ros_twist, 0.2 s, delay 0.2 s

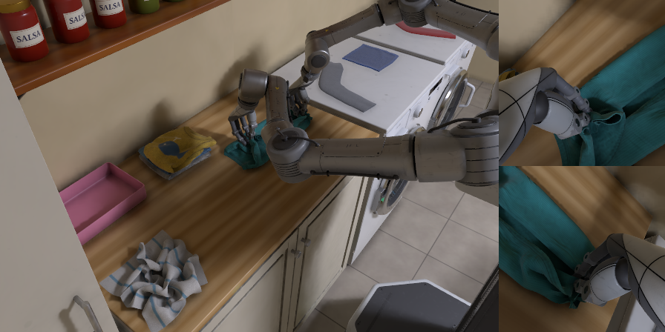R 701 -143 30, -37 -3 -93, 92 8 -37, 0, tips 19 51 130, 27 61 136, 6 59 134, -11 54 132. L 748 101 39, -37 4 -93, -92 10 37, 0, tips 19 -52 131, 27 -62 136, 6 -59 135, -11 -54 132. Base. Camera 47 970 915, 47 -58 -67, -78 -63 0

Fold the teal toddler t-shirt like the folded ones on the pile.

right_twist: {linear: {x: 0.000, y: 0.000, z: 0.000}, angular: {x: 0.00, y: 0.00, z: 0.00}}
right_gripper: {position: 0.000}
right_thumb: {thumb_x: 0.000, thumb_y: 0.000, thumb_z: 0.000}
right_index: {index_x: 0.000, index_y: 0.000, index_z: 0.000}
right_middle: {middle_x: 0.000, middle_y: 0.000, middle_z: 0.000}
right_ring: {ring_x: 0.000, ring_y: 0.000, ring_z: 0.000}
left_twist: {linear: {x: 0.000, y: 0.000, z: 0.000}, angular: {x: 0.00, y: 0.00, z: 0.00}}
left_gripper: {position: 0.000}
left_thumb: {thumb_x: 0.000, thumb_y: 0.000, thumb_z: 0.000}
left_index: {index_x: 0.000, index_y: 0.000, index_z: 0.000}
left_middle: {middle_x: 0.000, middle_y: 0.000, middle_z: 0.000}
left_ring: {ring_x: 0.000, ring_y: 0.000, ring_z: 0.000}
cmd_vel: {linear: {x: 0.000, y: 0.000}, angular: {z: 0.00}}
